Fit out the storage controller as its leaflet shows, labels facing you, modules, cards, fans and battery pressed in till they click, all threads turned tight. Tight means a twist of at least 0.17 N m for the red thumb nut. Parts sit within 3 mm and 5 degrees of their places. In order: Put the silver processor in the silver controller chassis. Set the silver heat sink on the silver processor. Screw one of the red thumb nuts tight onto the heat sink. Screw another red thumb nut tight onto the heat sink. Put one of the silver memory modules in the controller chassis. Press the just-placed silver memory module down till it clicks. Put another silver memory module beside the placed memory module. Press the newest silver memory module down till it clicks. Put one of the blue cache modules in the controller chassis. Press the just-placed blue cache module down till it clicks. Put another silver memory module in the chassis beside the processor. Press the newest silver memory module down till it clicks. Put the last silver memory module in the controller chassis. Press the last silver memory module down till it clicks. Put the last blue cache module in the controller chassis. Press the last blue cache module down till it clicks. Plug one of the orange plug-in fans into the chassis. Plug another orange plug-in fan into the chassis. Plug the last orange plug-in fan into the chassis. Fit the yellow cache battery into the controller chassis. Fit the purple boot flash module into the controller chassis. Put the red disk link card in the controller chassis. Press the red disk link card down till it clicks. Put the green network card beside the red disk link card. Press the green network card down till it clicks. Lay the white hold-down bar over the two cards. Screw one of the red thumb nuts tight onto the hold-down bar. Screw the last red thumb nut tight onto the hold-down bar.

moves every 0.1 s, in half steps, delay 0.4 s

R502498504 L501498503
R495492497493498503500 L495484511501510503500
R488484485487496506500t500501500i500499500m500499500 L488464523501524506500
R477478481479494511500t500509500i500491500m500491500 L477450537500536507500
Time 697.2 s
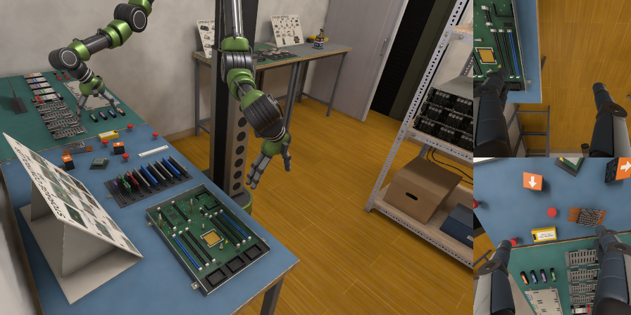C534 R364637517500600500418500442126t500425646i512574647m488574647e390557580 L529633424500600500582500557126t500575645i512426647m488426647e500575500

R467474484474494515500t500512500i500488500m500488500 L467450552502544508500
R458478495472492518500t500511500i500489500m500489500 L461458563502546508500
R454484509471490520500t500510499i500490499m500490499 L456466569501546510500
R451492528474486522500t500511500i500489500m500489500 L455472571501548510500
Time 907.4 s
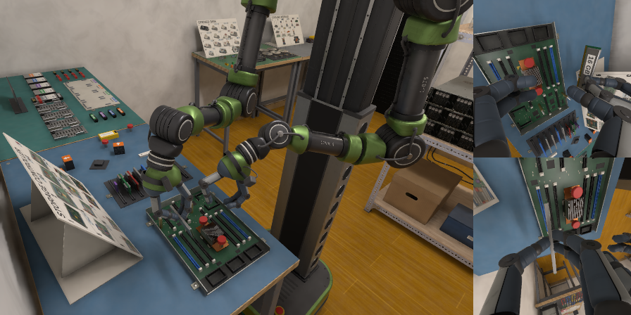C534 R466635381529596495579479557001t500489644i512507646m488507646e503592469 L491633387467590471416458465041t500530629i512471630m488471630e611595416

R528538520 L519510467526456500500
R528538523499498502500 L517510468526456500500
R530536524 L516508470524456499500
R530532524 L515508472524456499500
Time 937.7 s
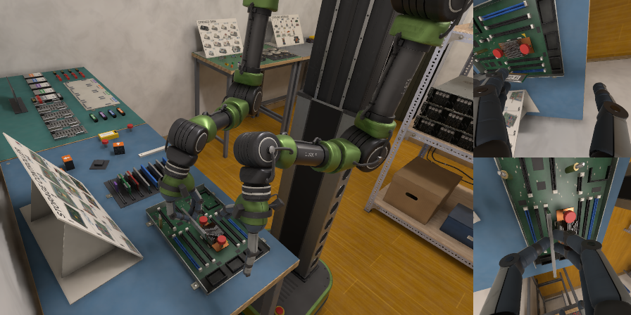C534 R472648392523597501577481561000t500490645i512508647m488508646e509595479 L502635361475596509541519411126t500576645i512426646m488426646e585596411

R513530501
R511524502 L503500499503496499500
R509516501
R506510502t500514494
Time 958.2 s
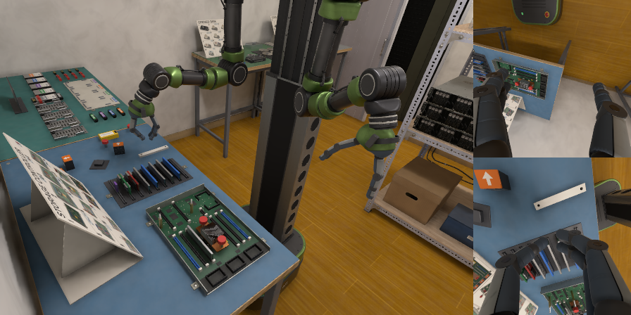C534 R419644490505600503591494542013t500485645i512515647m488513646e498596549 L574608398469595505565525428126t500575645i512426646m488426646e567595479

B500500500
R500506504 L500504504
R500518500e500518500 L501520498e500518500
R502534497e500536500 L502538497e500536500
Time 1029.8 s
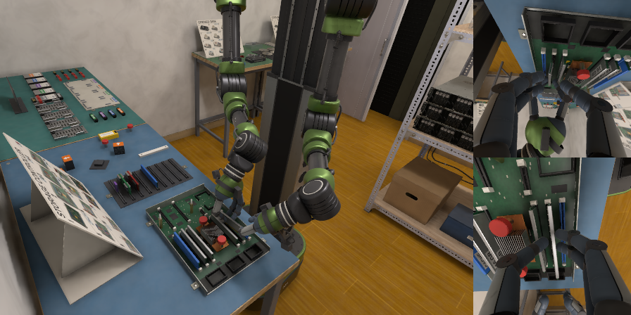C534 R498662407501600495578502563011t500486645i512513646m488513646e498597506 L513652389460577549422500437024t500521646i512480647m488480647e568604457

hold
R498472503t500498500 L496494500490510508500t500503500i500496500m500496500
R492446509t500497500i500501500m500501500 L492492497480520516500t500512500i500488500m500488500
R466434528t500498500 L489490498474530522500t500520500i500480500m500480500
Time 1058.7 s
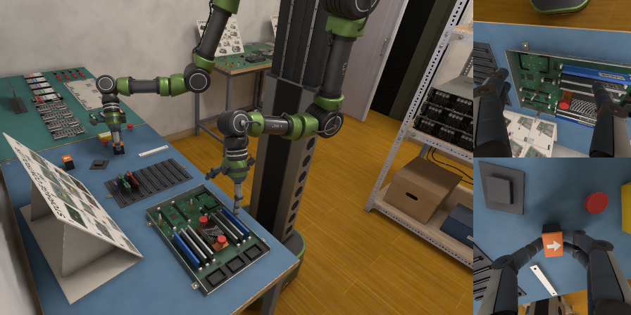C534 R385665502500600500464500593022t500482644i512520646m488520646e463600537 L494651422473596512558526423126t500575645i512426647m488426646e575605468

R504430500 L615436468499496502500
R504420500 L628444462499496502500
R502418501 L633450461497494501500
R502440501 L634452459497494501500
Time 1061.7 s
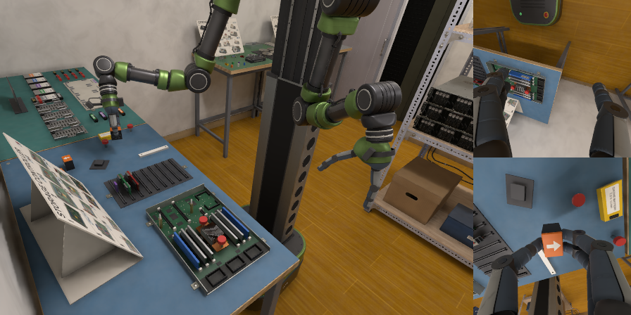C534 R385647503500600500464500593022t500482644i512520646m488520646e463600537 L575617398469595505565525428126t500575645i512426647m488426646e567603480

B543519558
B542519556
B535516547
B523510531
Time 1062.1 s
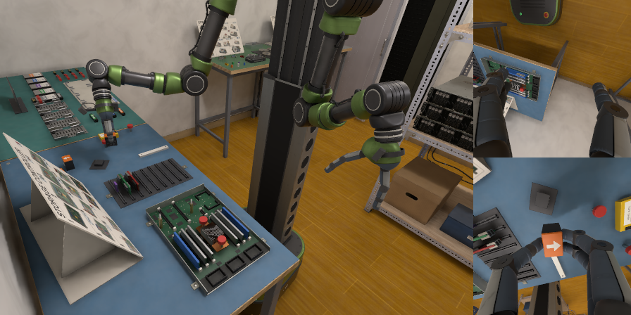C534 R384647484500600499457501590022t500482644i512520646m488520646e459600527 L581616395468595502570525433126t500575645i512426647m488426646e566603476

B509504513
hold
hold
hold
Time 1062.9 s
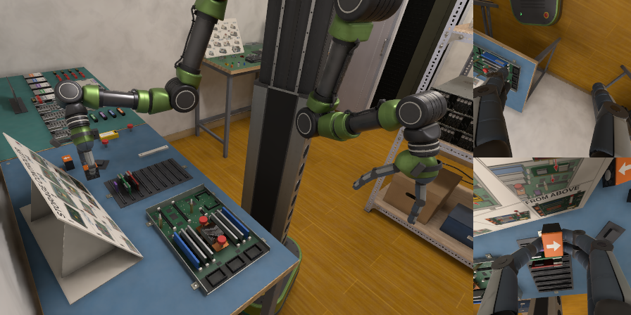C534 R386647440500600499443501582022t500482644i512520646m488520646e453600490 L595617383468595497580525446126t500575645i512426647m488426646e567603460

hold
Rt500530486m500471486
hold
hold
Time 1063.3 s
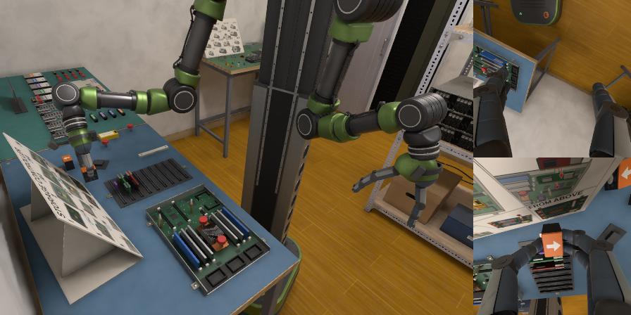C534 R385647437500600500443500582022t500482644i512520646m488520646e453600490 L594617381468595498580525446126t500575645i512426647m488426646e567604460

hold
R508498495
R537492476
R570488452500498500500
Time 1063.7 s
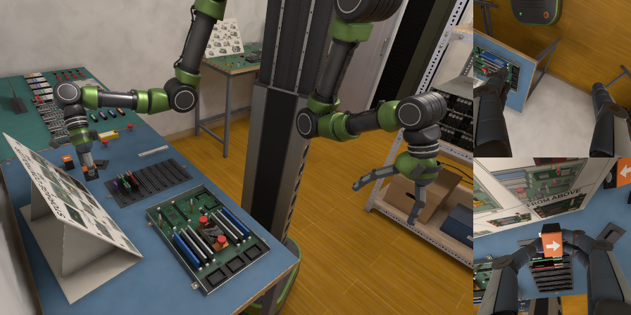C534 R385647438500600500443500582022t500481644i512519646m488519646e453600490 L595617382468595497580525446126t500575645i512426647m488426646e567603460

R600488431
R615492419
R623496414500498500500
R624498412500498500500
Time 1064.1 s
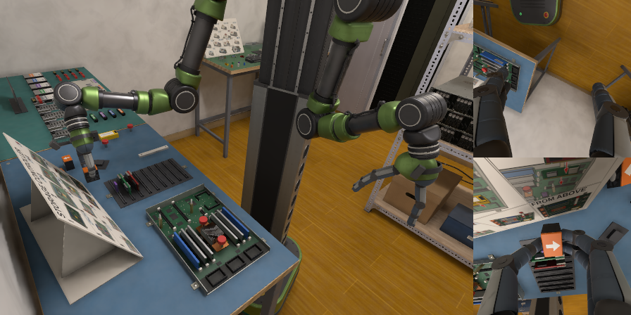C534 R388647436500600500443500582022t500481645i512519646m488519646e453600490 L595617382468595497580525446126t500575645i512426647m488426646e567603460

R624500412500496500500
R623500414
R623498414
R623500414500498500500
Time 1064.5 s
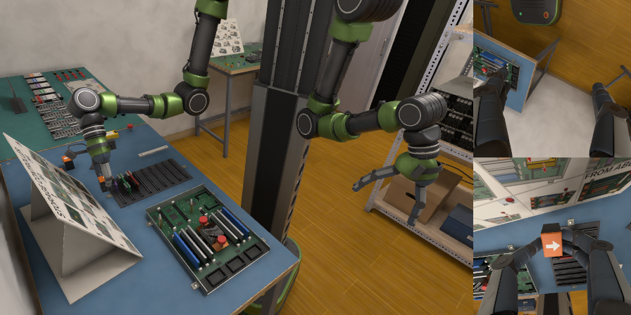C534 R406646423500600500442500581022t500481645i512519646m488519646e462602490 L595617382468595497580525446126t500575645i512426647m488426646e567603460

R622498411
R622498411
R622498411498498499500
R624498412498496499500
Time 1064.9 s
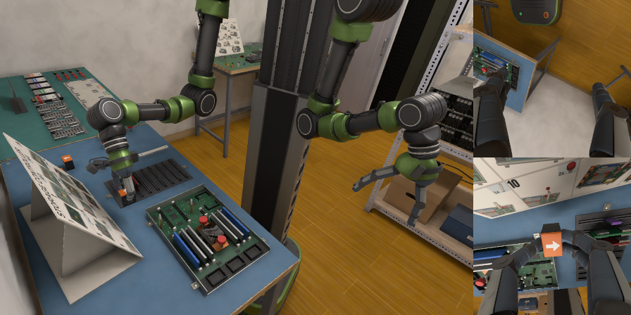C534 R426646409500600501441499581022t500481645i512519646m488519646e468603490 L595617382468595497580525446126t500575645i512426647m488426646e567603460

R624500412
R624498412
R624498412500498500500
R623498414
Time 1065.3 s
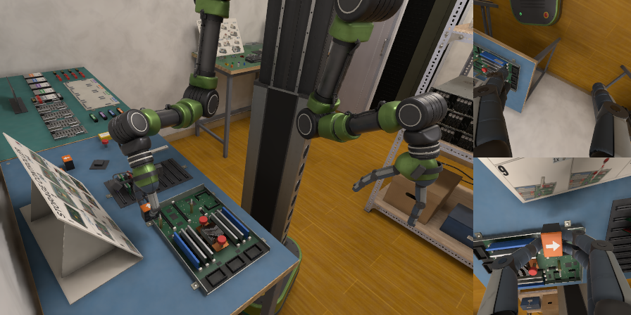C534 R446646395499600502440498580022t500481645i512519646m488519646e471603486 L595617381468595497580525446126t500575645i512426647m488426646e567603460

R623498414500496500500
R623502414
R616520417
R605540427498498499500
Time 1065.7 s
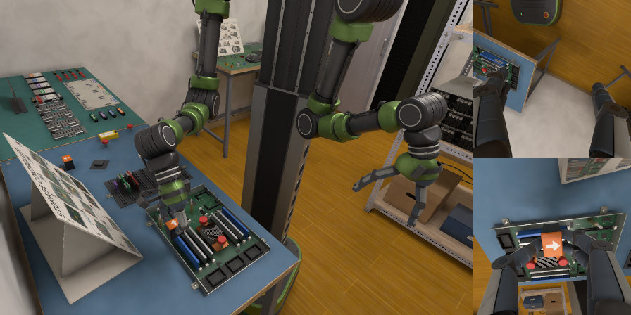C534 R466646381499600502439498579022t500481645i512519646m488519646e473601478 L595617381468595497580525446126t500575645i512426647m488426646e567603460

R574560450
R543568473
R518552490
R506530499
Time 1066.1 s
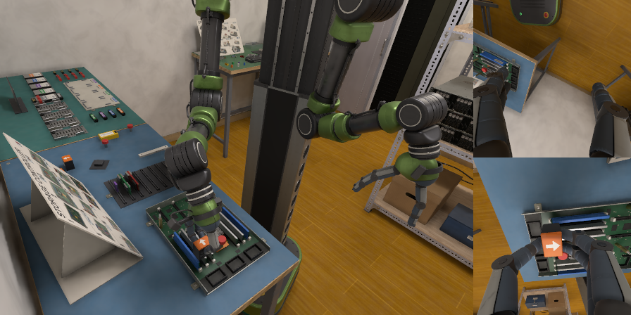C534 R485648367499600503438497578022t500481645i512519646m488519646e477598467 L595617381468595498580525446126t500575645i512426647m488426646e567603460

hold
hold
hold
hold
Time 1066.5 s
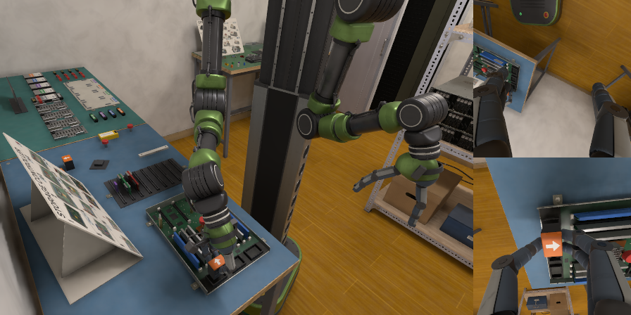C534 R493657361499600502437497578022t500481645i512519646m488519646e480595460 L595617381468595498580525446126t500575645i512426647m488426646e567603460

hold
hold
R495498504
hold
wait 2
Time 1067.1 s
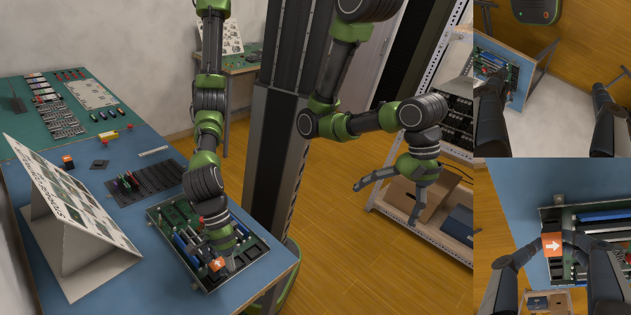C534 R493658361499600502437498578022t500481645i512519646m488519646e480595460 L595617381468595498580526446126t500575645i512426647m488426646e567603460

hold
R501500503499498502500
R501502503
R501510503
R500516504
R501522503
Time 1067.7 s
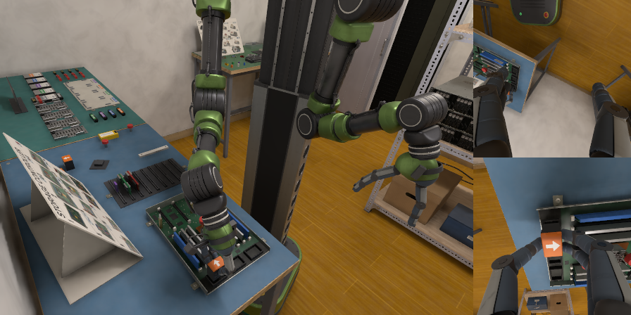C534 R492658362499600502437498578022t500481645i512519646m488519646e480595461 L595617381468595498580525446126t500575645i512426647m488426646e567603460

R501524503
R501528503503500502500
R499530502508500505500
R499532502507500507500
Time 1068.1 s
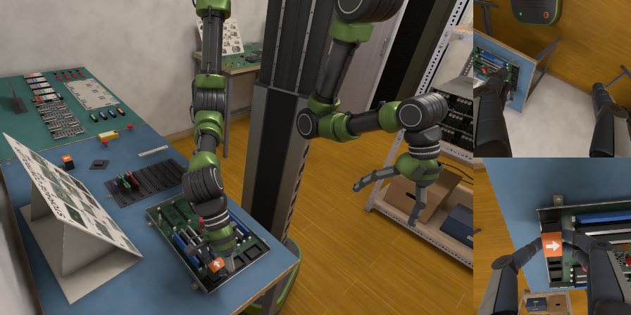C534 R493660362498600501436498577022t500481645i512519646m488519646e480595461 L595617381468595498580525446126t500575645i512426647m488426646e567603460

R500538504507500507500
R500540504505500503500t500533481i500474489m500473489
hold
R497520508499498497500
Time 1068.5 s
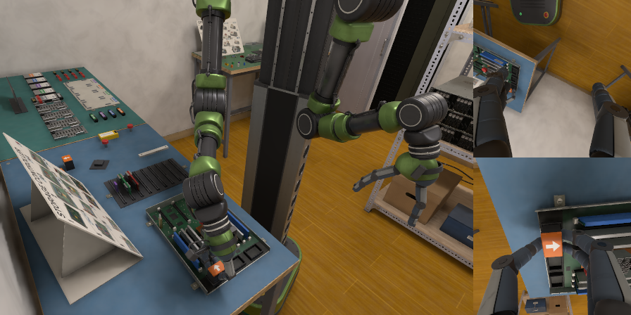C534 R493663361497600503437496577022t500481645i512519646m488519645e480594459 L595617382468595497580525446126t500575645i512426647m488426646e567603460

R496504510496498495500t500529485
R496500510
R497502508498500496500
hold
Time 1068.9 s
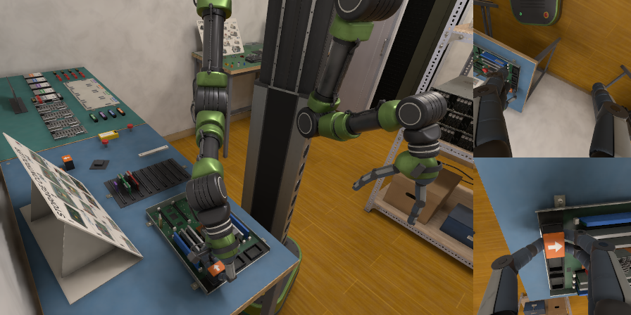C534 R493664361495600504437493577021t500484642i512522646m488522646e481592456 L595617382468595497580525446126t500575645i512426647m488426646e567603460

Rt500531483
hold
hold
R500498504
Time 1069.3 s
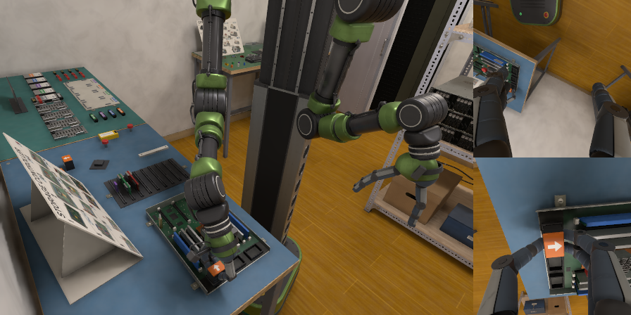C534 R493664361497600503436495577021t500483643i512521646m488521646e481594459 L595617381468595498580526446126t500575645i512426647m488426646e567604460

R501492503
hold
hold
hold
R501496503t500525488i500479493m500478492
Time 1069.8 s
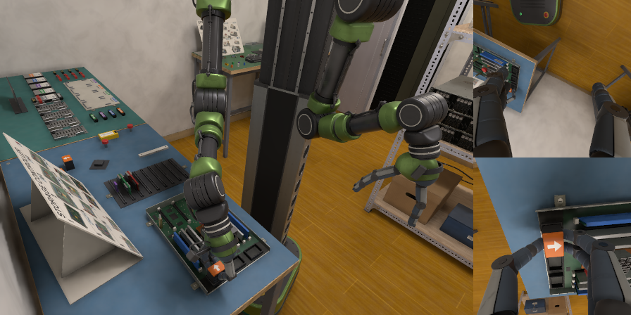C534 R493664361497600503436496577022t500483643i512521646m488521646e481594459 L595617381468595498580525446126t500575645i512426647m488426646e567604460

R499498502t500509497i500493498m500492498
Rt500499500i500501500m500501500
R499492502t500498500i500502500m500502500
R501468503t500497500i500503500m500503500
R494442506500502500500t500501500i500499500m500499500
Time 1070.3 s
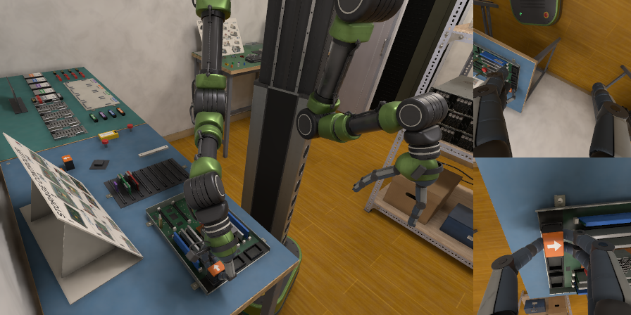C534 R493663361497600503436496577022t500482644i512521646m488521646e481594459 L595617381468595498580526446126t500575645i512426647m488426646e567604460

R470424521500512500500t500496500i500504500m500504500
R441422541500526500500t500486501i500512500m500512500
R411442562497536501500t500484501i500513500m500513500
R392464574497540501500t500487501
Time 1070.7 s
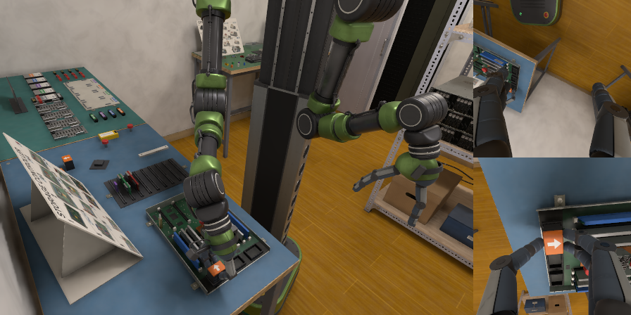C534 R493661361497600503436496577028t500479644i512524647m488524647e481594459 L595617381468595498580526446126t500575645i512426647m488426646e567603460

R378482581497542501500t500493501
R375492582500542500500
R374496584500544500500t500498500m500501500
R374496584499544502500
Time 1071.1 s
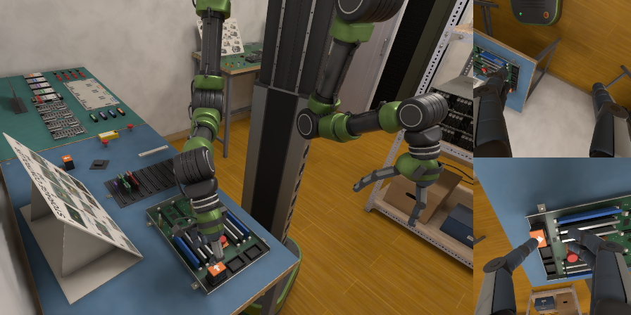C534 R483650367498600502447497585050t500467645i512534647m488534647e479597466 L595617381468595498580526446126t500575645i512426647m488426646e567603460

R374496584499544502500
R374496584499542502500
R374496584499542502500
R376496585499542502500
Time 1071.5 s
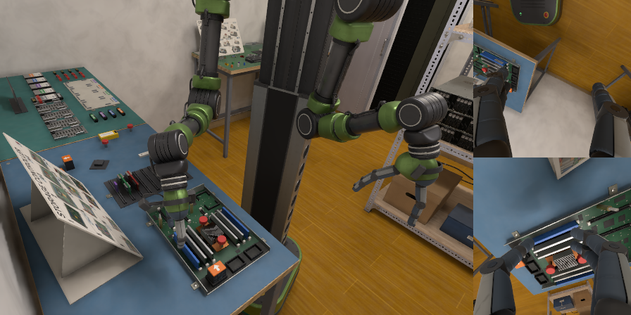C534 R463648380499600502469498595057t500462646i512536646m488536647e475602478 L595617382468595497580526446126t500575645i512426647m488426646e567603460

R376496585499544502500
R376496585500544500500
R376494588500544500500
R380492590500542500500
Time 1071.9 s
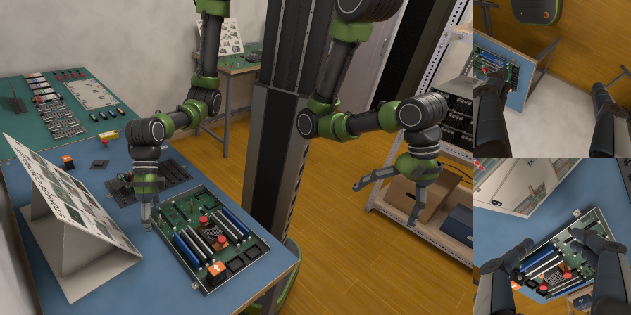C534 R442648392499600501492499600058t500462645i512536646m488536647e474604488 L595617382468595497580526446126t500575645i512426647m488426646e567603460

R384488595499542502500
R387484597499544502500
R393478603499544502500
R397476608502544501500
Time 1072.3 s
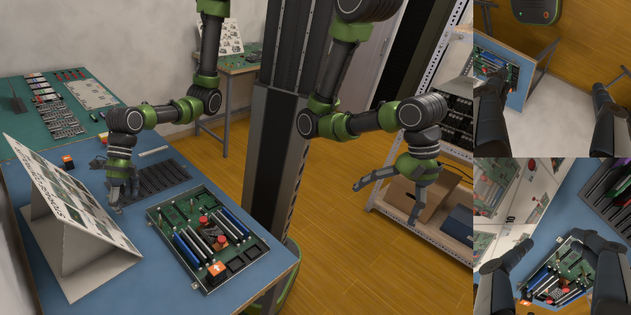C534 R422647406500600501517499599058t500462645i512536646m488536647e473604493 L595617382468595497580525446126t500575645i512426647m488426646e567603460

R402474611502542501500
R403472614502540501500
R402474611500538500500
R397478608500532500500
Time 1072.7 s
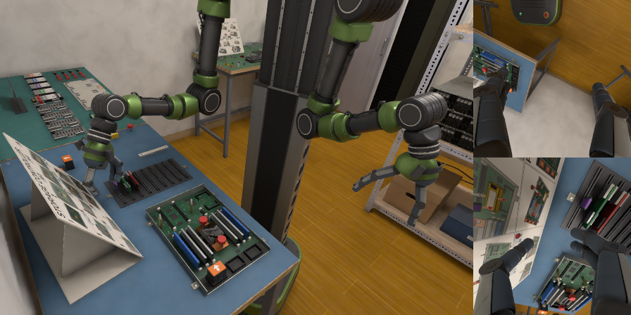C534 R403645421500600500540500592058t500462645i512536646m488536647e472604496 L595617382468595497580525446126t500575645i512426647m488426646e567603460

R390484599500522500500
R382494589
R373508567501506503500
R368522544
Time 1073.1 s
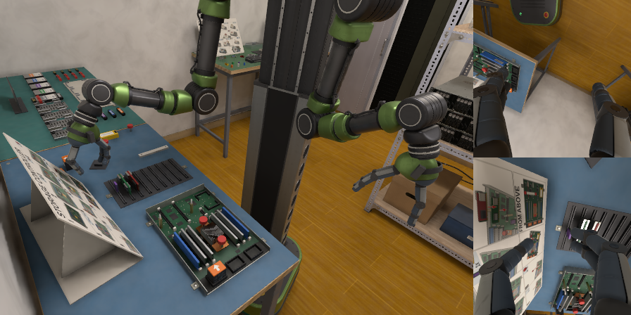C534 R387641438500600500560500580058t500462645i512536646m488536647e470604497 L595617382468595497580525446126t500575645i512426647m488426646e567603460

R368540521
R377556508
R411570498
R448572496
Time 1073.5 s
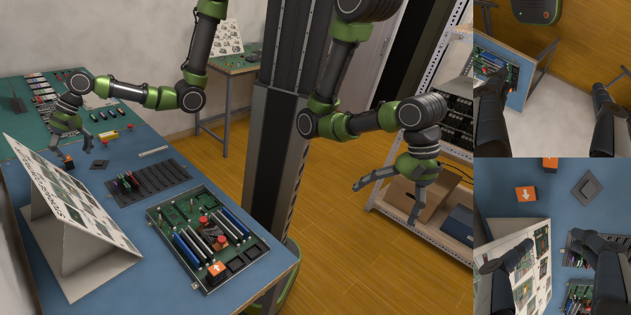C534 R367641451500600500565500576058t500462645i512537646m488536647e460602495 L595617382468595497580525446126t500575645i512426647m488426646e567604460

R479554496
R495530497
hold
R503502499
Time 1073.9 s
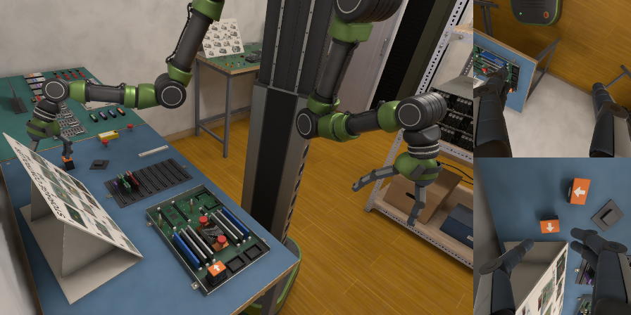C534 R349650452500600500566500575058t500462645i512537646m488536647e444597492 L594617382468595497580525446126t500575645i512426647m488426646e567603460

R503500499500500500500
hold
R502498501
R505500503
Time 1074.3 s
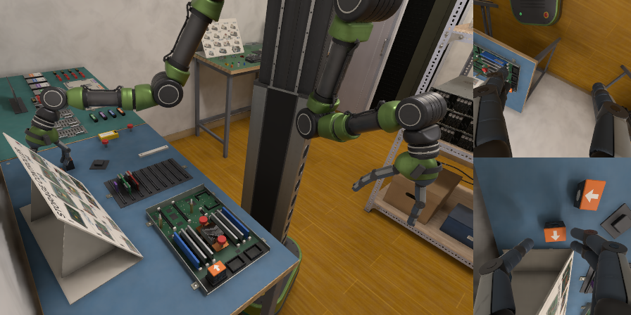C534 R347655452500600500566500575058t500462645i512537646m488536647e441596491 L595617382468595497580525446126t500575645i512426647m488426646e567603460

R510504506
R512508507501500498500
R508514505
R505524503
